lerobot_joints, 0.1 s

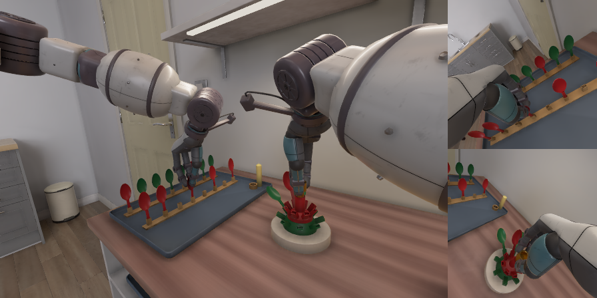R joints 93 25 -62 101 43 -83 43, 784 51 131, 0 0 -100, 94 35 0, 17, tips 21 38 153, 34 74 155, 9 76 154. L joints 136 47 -124 99 76 -97 143, 731 384 83, -2 0 -100, 5 -100 0, 0, tips 21 -48 153, 34 -64 155, 9 -65 154. Torso joints 413. Base. Camera 348 -147 323, 70 68 -23, 68 -73 -7
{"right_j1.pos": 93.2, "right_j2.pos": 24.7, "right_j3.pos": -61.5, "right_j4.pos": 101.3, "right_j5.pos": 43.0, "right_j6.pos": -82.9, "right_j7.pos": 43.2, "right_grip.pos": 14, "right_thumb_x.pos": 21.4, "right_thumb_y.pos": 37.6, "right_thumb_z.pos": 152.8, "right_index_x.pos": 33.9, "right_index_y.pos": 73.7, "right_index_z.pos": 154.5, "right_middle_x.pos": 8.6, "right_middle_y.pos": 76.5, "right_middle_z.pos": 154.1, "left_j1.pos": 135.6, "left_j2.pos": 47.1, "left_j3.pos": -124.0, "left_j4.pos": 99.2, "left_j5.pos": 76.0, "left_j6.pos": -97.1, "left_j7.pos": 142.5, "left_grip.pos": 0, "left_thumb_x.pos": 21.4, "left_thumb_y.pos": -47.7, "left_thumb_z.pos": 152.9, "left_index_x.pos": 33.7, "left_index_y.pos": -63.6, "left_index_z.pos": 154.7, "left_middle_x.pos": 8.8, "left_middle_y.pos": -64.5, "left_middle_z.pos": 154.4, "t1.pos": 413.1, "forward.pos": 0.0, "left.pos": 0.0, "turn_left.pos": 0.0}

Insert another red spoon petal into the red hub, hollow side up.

{"right_j1.pos": 93.2, "right_j2.pos": 24.7, "right_j3.pos": -61.6, "right_j4.pos": 101.2, "right_j5.pos": 43.0, "right_j6.pos": -82.9, "right_j7.pos": 43.2, "right_grip.pos": 2, "right_thumb_x.pos": 22.4, "right_thumb_y.pos": 54.4, "right_thumb_z.pos": 147.9, "right_index_x.pos": 32.5, "right_index_y.pos": 67.0, "right_index_z.pos": 152.5, "right_middle_x.pos": 9.0, "right_middle_y.pos": 68.6, "right_middle_z.pos": 151.3, "left_j1.pos": 135.6, "left_j2.pos": 47.1, "left_j3.pos": -123.9, "left_j4.pos": 99.2, "left_j5.pos": 76.0, "left_j6.pos": -97.2, "left_j7.pos": 142.5, "left_grip.pos": 0, "left_thumb_x.pos": 24.4, "left_thumb_y.pos": -69.7, "left_thumb_z.pos": 143.9, "left_index_x.pos": 30.7, "left_index_y.pos": -52.6, "left_index_z.pos": 149.7, "left_middle_x.pos": 7.8, "left_middle_y.pos": -53.5, "left_middle_z.pos": 148.4, "t1.pos": 413.0, "forward.pos": 0.0, "left.pos": 0.0, "turn_left.pos": 0.0}
